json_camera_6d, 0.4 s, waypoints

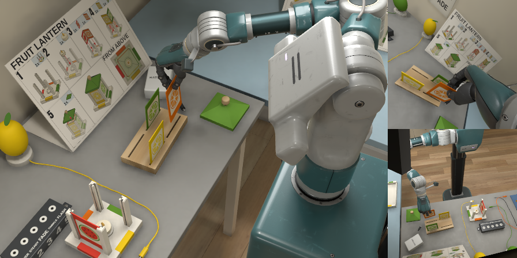R -57 -116 1275, 0 65 76, -91 -31 27, 0, tips 15 39 124, 24 52 125, 6 54 125, -10 42 61, -22 41 55. Base. Camera 1092, 0 -65 -76
{"arm": {"position": [-0.057, -0.116, 1.275], "rotation": [-0.406, 0.697, -0.591, -0.914, -0.307, 0.266], "gripper": 0.000, "thumb": [0.015, 0.039, 0.124], "index": [0.024, 0.052, 0.125], "middle": [0.006, 0.054, 0.125], "ring": [-0.010, 0.042, 0.061], "little": [-0.022, 0.041, 0.055]}, "base": [0.000, 0.000, 0.000]}

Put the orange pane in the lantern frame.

{"arm": {"position": [-0.092, -0.120, 1.192], "rotation": [-0.417, 0.692, -0.590, -0.909, -0.324, 0.264], "gripper": 0.000, "thumb": [0.015, 0.042, 0.123], "index": [0.023, 0.051, 0.125], "middle": [0.006, 0.052, 0.125], "ring": [-0.010, 0.042, 0.060], "little": [-0.022, 0.041, 0.055]}, "base": [0.000, 0.000, 0.000]}
